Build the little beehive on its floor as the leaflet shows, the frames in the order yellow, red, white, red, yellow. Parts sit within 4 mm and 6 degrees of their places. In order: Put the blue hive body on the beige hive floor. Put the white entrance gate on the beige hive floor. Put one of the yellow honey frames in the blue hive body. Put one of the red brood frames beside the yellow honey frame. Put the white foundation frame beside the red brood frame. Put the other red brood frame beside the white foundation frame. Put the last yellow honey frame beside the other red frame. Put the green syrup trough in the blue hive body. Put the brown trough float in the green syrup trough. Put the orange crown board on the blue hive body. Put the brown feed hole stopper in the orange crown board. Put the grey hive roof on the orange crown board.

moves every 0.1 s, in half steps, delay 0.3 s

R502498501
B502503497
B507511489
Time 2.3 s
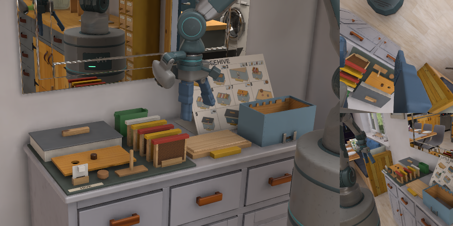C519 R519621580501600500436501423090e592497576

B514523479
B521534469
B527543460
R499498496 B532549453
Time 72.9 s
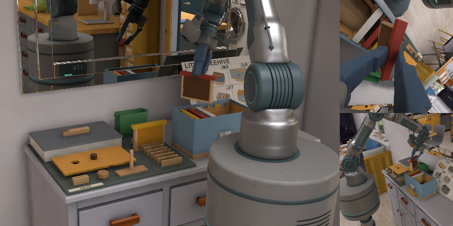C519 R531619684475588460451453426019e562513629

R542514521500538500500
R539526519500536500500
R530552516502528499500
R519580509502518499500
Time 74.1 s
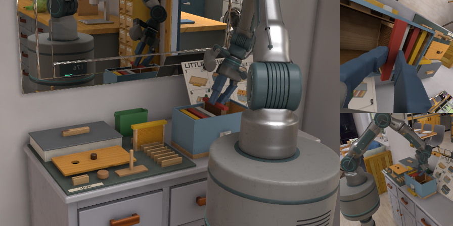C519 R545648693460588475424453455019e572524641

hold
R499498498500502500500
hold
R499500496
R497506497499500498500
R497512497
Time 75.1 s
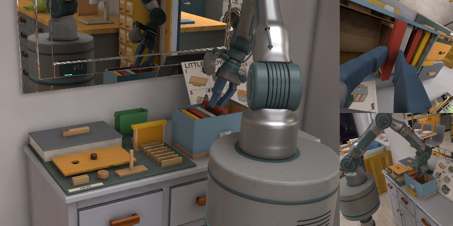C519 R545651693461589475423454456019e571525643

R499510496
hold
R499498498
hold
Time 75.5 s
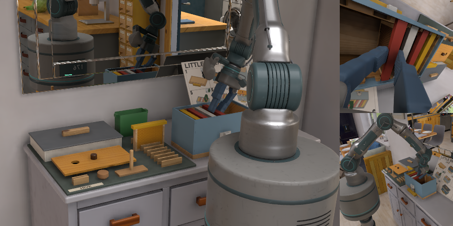C519 R545655693461589475423454456019e571528644

hold
hold
hold
R497496497
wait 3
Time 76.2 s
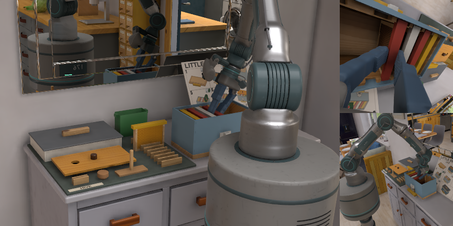C519 R545655693461589476423454456019e571528645

R499498496500500500510
R499498496500500500508
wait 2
R499496498
R499484498
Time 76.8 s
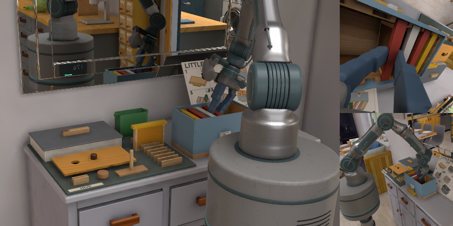C519 R545655693461589475423454456027e571528645

R499466498
R496444495502498499500
R489430493500492500500
R474446489500480500500
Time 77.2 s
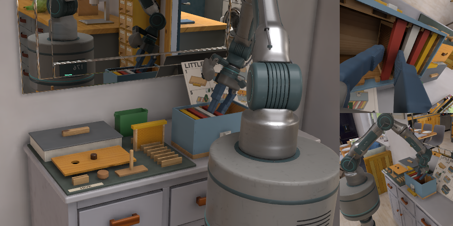C519 R545653693461589476423454456027e571526643

R460474485500468500500
R450492482500462500500
R450496482498460501500
R454494480498460501500
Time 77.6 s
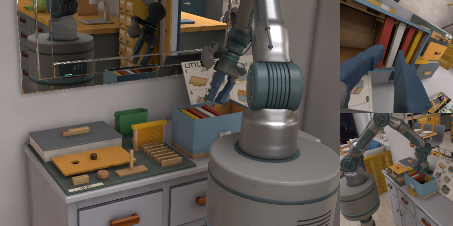C519 R540643691464589471429454446027e567522639

R454496479500462500500
R452496479500462500500
R452498481500462500500
R453498483500460500500
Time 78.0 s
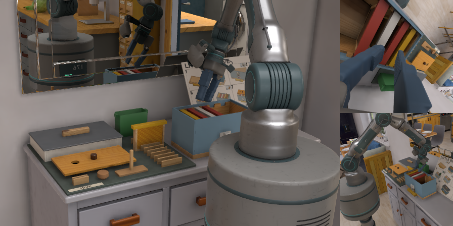C519 R532642688473589463445454431027e559524640

R455496482501460502500
R454496480500462500500
R455498482500462500500
R453500483500462500500
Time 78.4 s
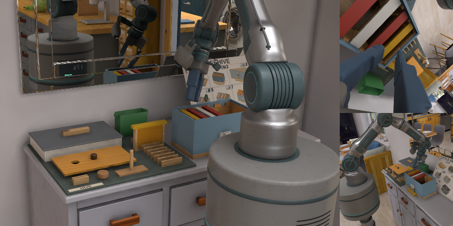C519 R522642685484589457467454418027e551526641

R454500485500462500500
R453502483500462500500
R455504482500462500500
R455506484500462500500
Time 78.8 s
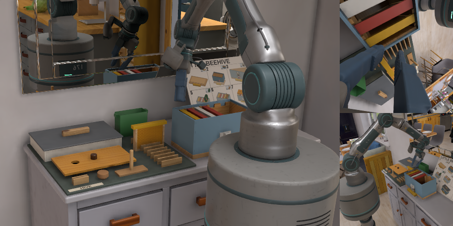C519 R512642682496589454491454412027e542529640

R455510484498462501500
R455516484498460501500
R455522484501462502500
R456534486501462502500
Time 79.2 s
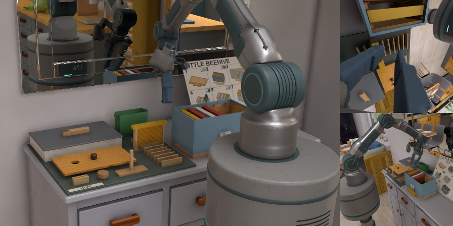C519 R503643679509589455515454413027e532533639

R461544489500466500500
R474548491500478500500
R488540493502490499500
R499522496501496502500
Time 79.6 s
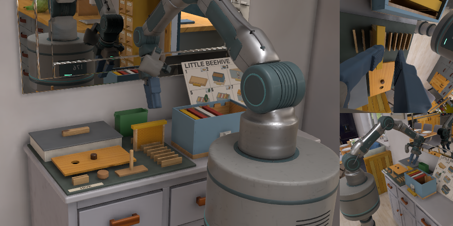C519 R494650677521588458539453421027e522540638

hold
hold
hold
hold
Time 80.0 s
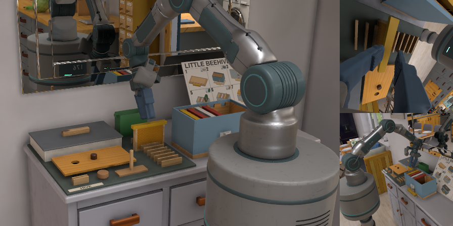C519 R491657676524588460545453424027e520544639

R502498499
R504498499
hold
R504496499
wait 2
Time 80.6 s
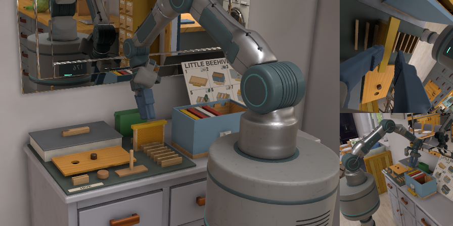C519 R491657676524588460545453424027e520544639

R502514499502500499500
R502530499
R501534498
R502524499
R502510499
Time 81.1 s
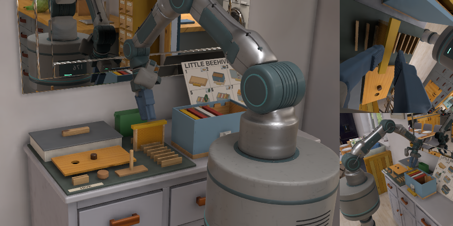C519 R491661676524589460545454424027e520545640

hold
hold
R501498498500500500486
hold
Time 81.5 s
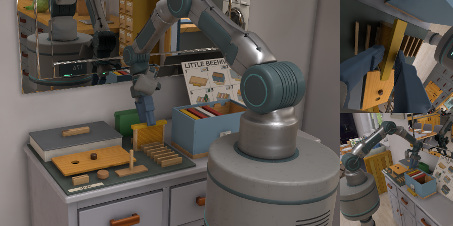C519 R491663676524589460545454424027e519547641

hold
hold
R501488498
R501474498
R499452498500500500490
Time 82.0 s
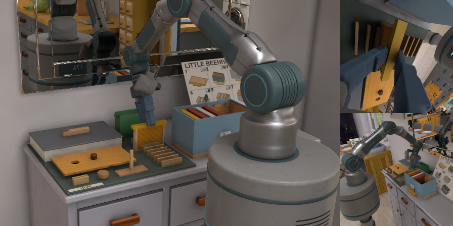C519 R491663676524589460545454424020e519547641

R500430500
R500414500
R502410499
R501422498500500500500
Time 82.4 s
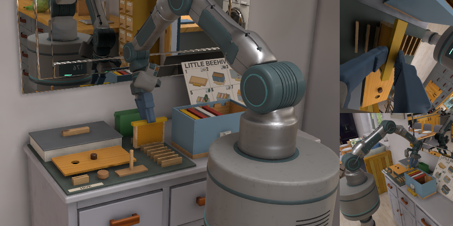C519 R491657676524589460545454424019e520542639

R502444499
R502468499
R502486499
hold
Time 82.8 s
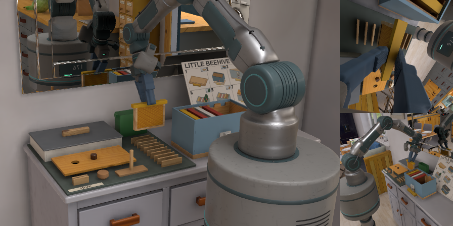C519 R491640676524589461545454424019e523535635

hold
R504476499500502500500
R509452501500506500500
R525436505501518502500
